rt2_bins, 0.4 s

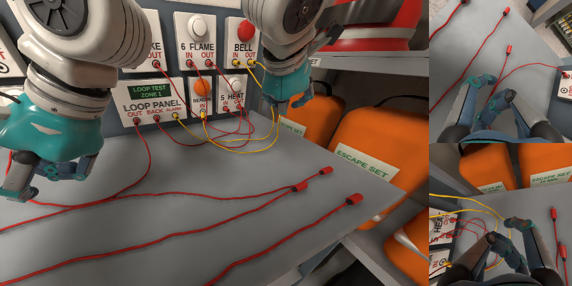R 500 -169 145, 55 -44 -71, -68 27 -69, 0, tips 0 24 80, 17 0 123, 0 -5 97, -16 0 123. L 303 231 102, -12 61 -78, -15 77 62, 0, tips 0 -24 80, 17 0 123, 0 5 96, -17 0 123. Base. Head 0 32. Camera 166 0 245, 85 0 -53, 0 -100 0

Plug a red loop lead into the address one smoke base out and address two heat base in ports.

0 95 111 100 149 124 48 255 128 128 128 128 128 128 128 128 128 128 128 128 126 164 114 127 127 179 255 128 128 128 128 128 128 128 128 128 128 128 128 128 128 128 128 128
